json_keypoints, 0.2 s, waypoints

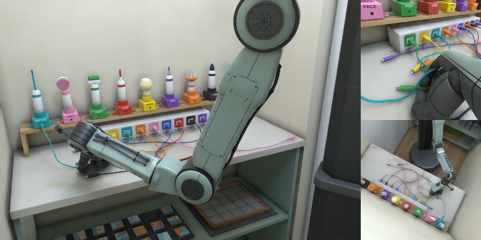R 680 -10 -2, 50 3 -87, 6 -100 0, 3, tips 23 40 127, 24 73 128, 8 52 86, -14 48 76. Base. Camera -130 632 533, 52 -78 -35, -84 -55 -2
{"arm": {"points": [620.8, -14.0, 102.0, 679.6, 1.4, -2.2, 681.0, -21.8, -2.2], "thumb": [22.7, 40.0, 126.5], "index": [24.3, 72.6, 128.3], "middle": [8.1, 51.9, 85.7], "ring": [-13.6, 48.4, 75.7]}, "base": [0.0, 0.0, 0.000]}

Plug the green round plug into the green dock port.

{"arm": {"points": [620.9, -14.0, 102.1, 679.4, 6.4, -2.1, 681.4, -26.7, -2.1], "thumb": [22.7, 34.8, 128.5], "index": [22.3, 81.6, 131.3], "middle": [7.4, 53.1, 91.1], "ring": [-13.6, 48.5, 79.3]}}
